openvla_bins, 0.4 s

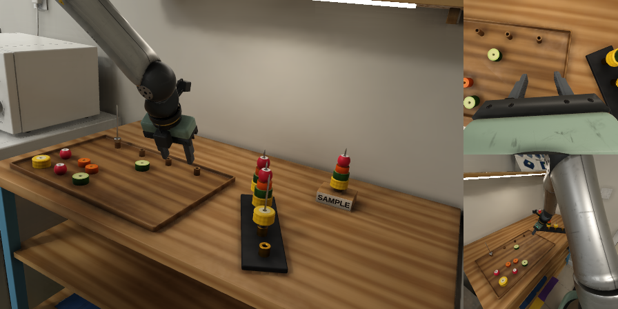R -128 3 933, 8 65 76, 95 19 -26, 55. Base. Camera 454, 8 -93 -36

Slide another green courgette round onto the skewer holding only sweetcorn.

80 108 181 130 99 117 127 128 128 128
